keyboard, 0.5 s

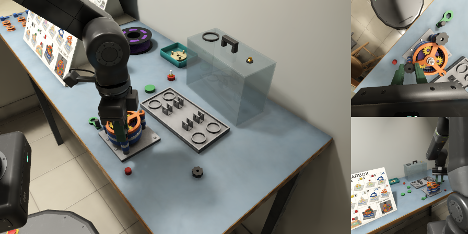R -130 482 472, 0 100 0, 3 0 100, 25. Base. Camera 567, -1 68 73, 100 1 0

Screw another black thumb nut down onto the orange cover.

> e45 x25
